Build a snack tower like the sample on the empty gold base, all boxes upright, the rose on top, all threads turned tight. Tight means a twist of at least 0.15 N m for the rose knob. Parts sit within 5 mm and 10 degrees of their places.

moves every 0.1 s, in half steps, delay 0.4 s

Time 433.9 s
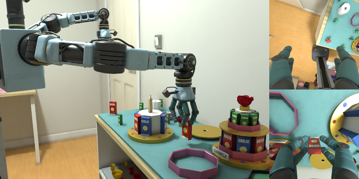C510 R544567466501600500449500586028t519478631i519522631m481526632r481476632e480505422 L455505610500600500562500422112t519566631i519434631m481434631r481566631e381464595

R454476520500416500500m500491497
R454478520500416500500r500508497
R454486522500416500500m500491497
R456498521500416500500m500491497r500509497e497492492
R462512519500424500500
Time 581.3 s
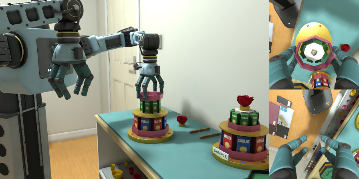C510 R455528411500600500568500573035t519474631i519525631m481526631r481474631e402492359 L516548497500600500570500571091t518554631i519447631m481447631r481554631e494486570

L498508500
L498504500
hold
hold
hold
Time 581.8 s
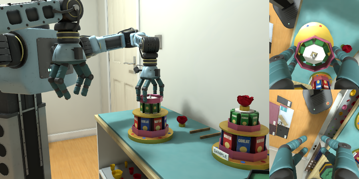C510 R455528411500600500568500573035t519474631i519525631m481526631r481474631e402492359 L516552497500600500570500571091t518554631i519447631m481447631r481554631e495487570

L498508500500498498500
L498520500e502500498
L496534500e503504496
L498544502
L498544502
L498540502
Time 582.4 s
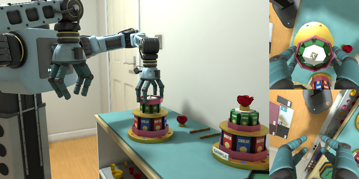C510 R455528411500600500568500573035t519474631i519525631m481526631r481474631e402492359 L516553497500600500570500571091t518554631i519447631m481447631r481554631e495487570

L498530500
L498522500
L498512500t500502500i500498500m500498500r500501500
L498506500t500505500i500494500m500494500r500505500
Lt500507500i500491500m500492500r500507500
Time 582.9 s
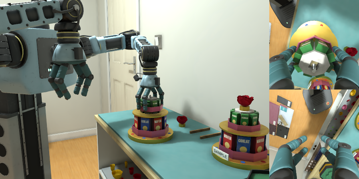C510 R455528411500600500568500573035t519474631i519525631m481526631r481474631e402492359 L516561497501600500570500572091t518554631i519447631m481447631r481554631e495489569

Lm500493500r500506500
L498500502
hold
hold
hold
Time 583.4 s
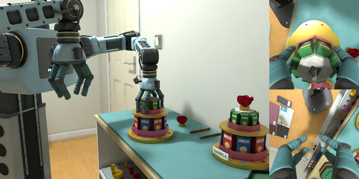C510 R455528411500600500568500573035t519474631i519525631m481526631r481474631e402492359 L515563497501600500570500572105t518561631i519440631m481440631r481561631e496490569

L498488500500500502500
L498474500
L498450500
L498430500
L498412500
L502404502500498500500t500495500i500506500m500506500r500495500
L520408514500490500500t500489500i500512500m500512500r500489500
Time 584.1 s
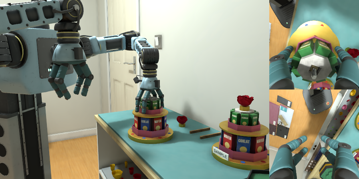C510 R455528411500600500568500573035t519474631i519525631m481526631r481474631e402492359 L515562497500600500570500572108t518562631i519438631m481438631r481562631e496490569

L544424529500478500500t500489500i500512500m500512500r500489500e489478509
L575460549500466500500t500489500i500511500m500511500r500489500e490490513
L601494564500456500500t500489500i500511500m500511500r500489500e493500511
L616524574500450500500t500489500i500512500m500511500r500489500
L622540578502448500500t500490500i500511500m500511500r500489500
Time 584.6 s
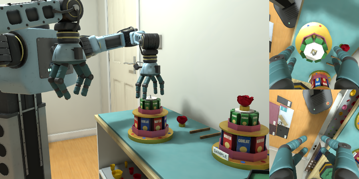C510 R455528411500600500568500573035t519474631i519525631m481526631r481474631e402492359 L516546497500600499569500573097t518556632i519443631m481443631r481557632e494485571

L620556578502446500500t500496500i500504500m500504500r500496500
L614570575502448498500t500496500i500504500m500505500r500496500
L599592565502446498500t500499500m500502500
L579610553502448498500m500502500
L555616538501452496500t500499500i500502500m500502500
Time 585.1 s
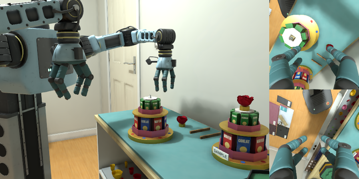C510 R455528411500600500568500573035t519474631i519525631m481526631r481474631e402492359 L535544509499600499545501589063t518539632i519460631m481460631r481541632e493485573

L533610524501460496500t500498499r500498499
L516590514501472496500i500502499m500502499r500498499
L505568507502482498500t500500499i500500499m500501500
L500540502t500501500
Li500499500m500499500
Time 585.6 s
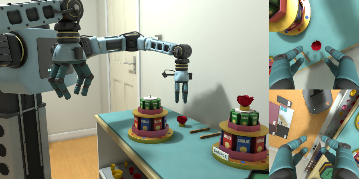C510 R455528411500600500568500573035t519474631i519525631m481526631r481474631e402492359 L554561521498600499511501599056t518536632i519464631m481463631r481538632e496492569

hold
hold
hold
L496516500
L494532499500500498500
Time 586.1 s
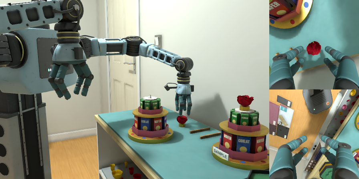C510 R455528411500600500568500573035t519474631i519525631m481526631r481474631e402492359 L557575523500600500497500600055t518536631i519464631m481465631r481535631e498497567

L494550499
L496556499
L496556500e508518483
L498552500
L496542500
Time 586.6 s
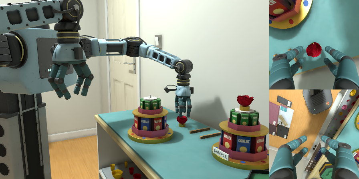C510 R455528411500600500568500573035t519474631i519525631m481526631r481474631e402492359 L556578523500600500497500600055t518536631i519464631m481464631r481535631e498498566

L498530500t500495500i500505500m500505500r500495500
L498518500
Lt500495500i500505500m500505500r500495500
Lt500495500i500505500m500505500r500495500
Lt500495500i500505500m500505500r500496500
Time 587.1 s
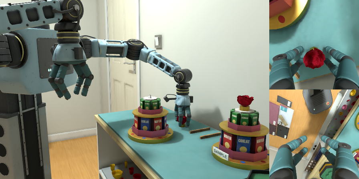C510 R455528411500600500568500573035t519474631i519525631m481526631r481474631e402492359 L556589523500600500497500600053t518535631i519465631m481465631r481535631e499502564

Lt500495500i500505500m500505500r500495500
Lt500495500i500505500m500505500r500496500
Lt500495500i500505500m500505500r500496500
Lt500495500i500504500m500505500r500496500
Lt500496500i500504500m500505500r500496500
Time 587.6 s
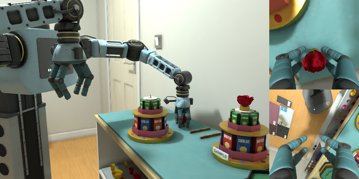C510 R455528411500600500568500573035t519474631i519525631m481526631r481474631e402492359 L556590523501600500497500600039t518527631i519472631m481472631r481528631e499502563

Lt500495500i500504500m500505500r500496500
Lt500496500i500504500m500505500r500496500
Lt500496500i500504500m500505500r500496500
Lt500495500i500504500m500505500r500496500
Li500504500m500505500r500496500
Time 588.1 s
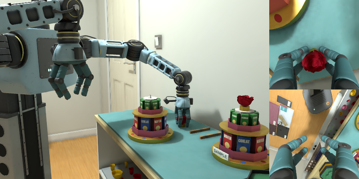C510 R455528411500600500568500573035t519474631i519525631m481526631r481474631e402492359 L556590523501600500497500600026t518520631i519478631m481479631r481523631e499502563

Lt500495500i500504500m500505500r500496500
R500494504500498500500t500490500i500510500m500509500r500491500 L498494500t500501500i500504500m500501500r500496500
R506486513500494498500 L498486500t500501500i500504500m500499500r500501500
R518490530498484498500 L496466500500502500500t500499499i500499500m500502499r500501500
R531506553495472495500 L494436499498506500500t500495499i500503499m500507498r500496499
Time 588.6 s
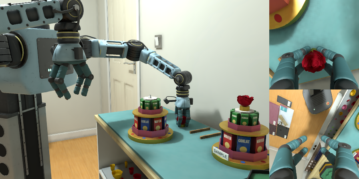C510 R455528411500600500568500573035t519474631i519525631m481526631r481474631e402492359 L556590523501600500497500600014t518513631i519484631m481485631r481517631e499502563

R545530575495456493500 L487408494500510500500t500492498i500508497m500512496r500490497
R556556594495442491500 L478384487500512500500t500493498
R561574603495434489500 L463374478500514500500t500493497i500508497m500510496r500493497
R563586607496428486500e609528549 L446374468500514500500t499493497i500508497m500511496r500493497
R563592607498426484500e599532554 L430382458500514502500t499493497i500509496m500511495r500492497
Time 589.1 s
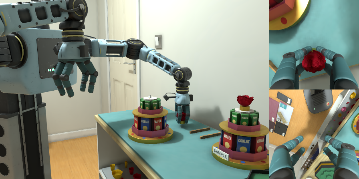C510 R458528416501600499561500580054t519465631i519535631m481534631r481466631e408491360 L556584523501600500499500600009t519512631i519487630m481487631r481514630e499501565

R563594607498426484500e592536557 L417394448500516502500
R563594605500426484500e582538560 L406404441500516502500
R563596605502426484500 L400414438500516502500
R563596603504426483500 L395418436500516502500
R563596603504426483500 L393422434500516502500e499464488
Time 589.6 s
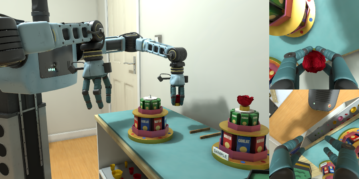C510 R471543436509600498519500598054t519465631i519535631m481535631r481466631e429495369 L547560517501600499508501600005t519511630i519489630m481489631r481511629e495492572

R563598601506426483500 L397436436500514502500
R563598599508426483500 L406456441500512502500
R558594592508432485500 L424482453500510502500
R552586580508440487500 L446506468
R540572564507454489500 L468518482
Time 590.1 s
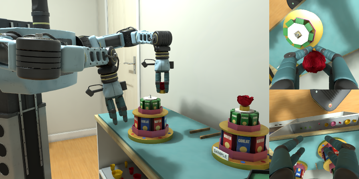C510 R486565460518598507464500593054t519465631i519535631m481535631r481466631e447505385 L526542503502600499520500598005t519511630i519489630m481489630r481511629e492484573

R530558545505470491500
R518538528503484494500 L491508495
R508522513
hold
hold
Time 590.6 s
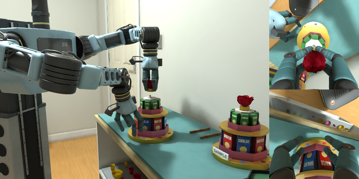C510 R495580475520596519432500574054t519465631i519535631m481535631r481466631e452513396 L516542497501600500524500597005t519511630i519489630m481489630r481511629e493482570

hold
hold
hold
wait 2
L496498499
hold
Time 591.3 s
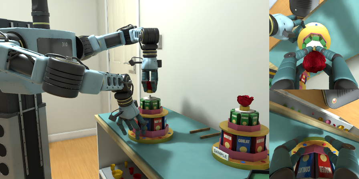C510 R497584478521596521429500571054t519465631i519535631m481535631r481466631e453516399 L516542496501600499524500597005t519511630i519489630m481489630r481511629e494483570

hold
L498500498
L498506500500502500500
L496510500
L496512502
L496514502
L498514500
L498514500
L498512498
L496510499
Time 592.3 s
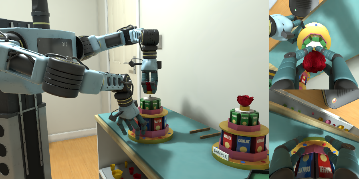C510 R497584478521596521429500571054t519465631i519535631m481535631r481466631e453516399 L515544497500600499525501597005t519511630i519489630m481489630r481511629e494483570

L496510500i501508497m501510496r501492497
L498506500
L498504500i500508496m500511495
L496502500
hold
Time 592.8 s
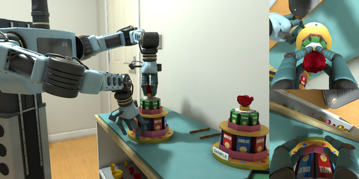C510 R497584478521596521429500571054t519465631i519535631m481535631r481466631e453516399 L515547497500600499525501597005t519510630i519489630m481489630r481511629e494484570

hold
R498508502500498502500 L496502500500520500500
R499516504 L496502500500544500500
R499520504 L496502500500586500500e502502498
R498518502 L496502500500620500500
R498514500 L496502500500646500500
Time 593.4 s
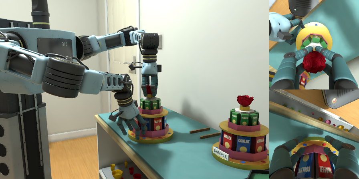C510 R497584478521596521429500571054t519465631i519535631m481535631r481466631e453516399 L516547497501600499525501597004t519510630i519489629m481489630r481510629e494484570

R498510500 L496502500500658500500
R498508500 L498502500500662500500e502506500
L498502500500662500500
Rr500499500 L498502500500662500500
Rm500501500 L498502500500664500500
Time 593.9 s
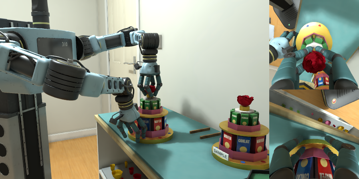C510 R497588478520596521429499570054t519465631i519535631m481535631r481466631e453518400 L516547497500600499581501559004t519510630i519490629m481489630r481510629e494485570

L498502500500664500500e503506496
R498504498 L496502500500664500500
L496502500500662500500
L496502500500662500500
Rm500502500 L498502500500662500500e502504498
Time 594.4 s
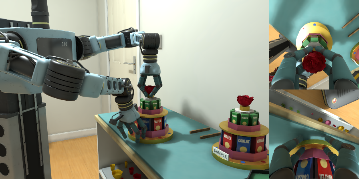C510 R497588479520596521429500570054t519465631i519535631m481534631r481465631e453518400 L516547497499600499588500453004t519510630i519490629m481489630r481510629e494487570

L498502500500664500500
L498502500500664500500
L496502500500664500500
Rr500498500 L496502500500664500500e502504498
Rr500498501 L496502500500664500500
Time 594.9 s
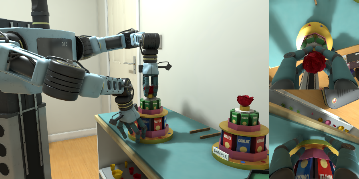C510 R497588478520596521429500570054t519465631i519535631m481535631r481465631e453519400 L516547497499600500486500401004t519510630i519490629m481489630r481510629e495488570

L498502500500662500500
L498502500500662500500
L498502500500662500500e500506502
L498502500500664500500
L498502500500664500500
